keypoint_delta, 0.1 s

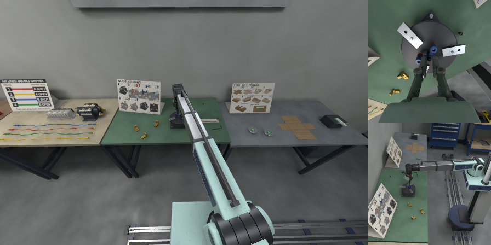R -46 702 772, 0 100 0, 79 0 -62, 13. Base. Head -1 47. Camera 821, 0 73 68, 100 0 0

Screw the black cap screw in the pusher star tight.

R500506500499500498501500502 B500500500 E501500
